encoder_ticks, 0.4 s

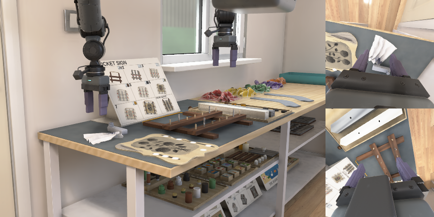R joints 95 103 -106 128 -82 -7 -130, 254 -481 251, 0 0 -100, -91 42 0, 94. L joints 78 12 -109 69 -66 -3 48, 523 76 112, 0 0 -100, 98 -17 0, 59. Torso joints 592. Base. Camera -278 1056 354, 47 -86 -19, -88 -48 0
3129,3221,846,3505,1111,1963,563,94,2938,2181,812,2830,1295,2008,2596,59,592,0,0,2048

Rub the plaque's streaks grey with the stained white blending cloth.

3130,3221,845,3505,1110,1963,565,94,2927,2162,798,2802,1311,2014,2555,55,592,0,0,2048
